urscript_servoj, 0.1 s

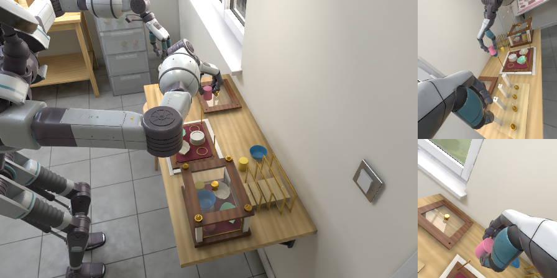R joints 112 21 -88 98 52 -78 72, 775 109 229, 1 1 -100, 99 14 1, 32, tips 21 31 153, 34 84 155, 8 84 154. L joints 93 87 -68 108 106 -57 -28, 620 461 236, 0 -1 -100, -71 70 -1, 17, tips 21 -39 154, 34 -76 155, 9 -76 155. Torso joints 460. Base. Camera 478 -1037 1067, 19 69 -70, 97 -25 1
servoj([1.9610, 0.3697, -1.5383, 1.7113, 0.9062, -1.3613, 1.2614]) # right
rq_move(186) # right
set_thumb([0.021, 0.031, 0.153]) # right
set_index([0.034, 0.084, 0.155]) # right
set_middle([0.008, 0.084, 0.154]) # right
servoj([1.6261, 1.5110, -1.1824, 1.8875, 1.8508, -0.9956, -0.4943]) # left
rq_move(218) # left
set_thumb([0.021, -0.039, 0.154]) # left
set_index([0.034, -0.076, 0.155]) # left
set_middle([0.009, -0.076, 0.155]) # left
set_torso([0.460])
set_base([0.000, 0.000, 0.0000])

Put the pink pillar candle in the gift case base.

servoj([1.9638, 0.3922, -1.5533, 1.8199, 0.8866, -1.4857, 1.4374]) # right
rq_move(217) # right
set_thumb([0.022, 0.047, 0.150]) # right
set_index([0.033, 0.075, 0.153]) # right
set_middle([0.008, 0.078, 0.152]) # right
servoj([1.6300, 1.5103, -1.1791, 1.8872, 1.8501, -1.0000, -0.4924]) # left
set_index([0.034, -0.075, 0.155]) # left
set_middle([0.009, -0.077, 0.155]) # left
set_torso([0.458])
set_base([0.000, 0.000, -0.0004])
